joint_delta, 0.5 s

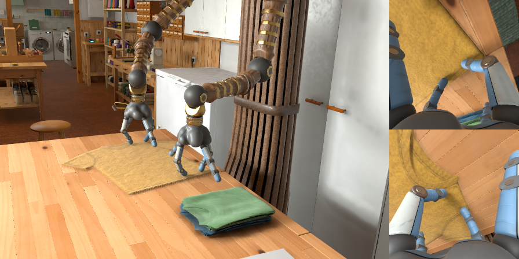R joints 26 48 -104 71 51 -66 -125, 611 -42 878, 0 1 -100, -100 -7 0, 56, tips 0 -38 179, 143 0 161, 0 38 179, -146 0 158. L joints 17 8 -1 79 1 -88 -12, 578 382 878, -1 -1 -100, -100 -8 1, 56, tips 0 38 179, 146 0 157, 0 -38 179, -146 0 158. Torso joints 680. Base. Camera 1319 1535 1440, -52 -81 -28, -85 53 3

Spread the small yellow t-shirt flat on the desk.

R498499501495500503498501t500500500i504500496m500500500r500500501 L500500500497500503500501t500500500i499500500m500500500r500500500
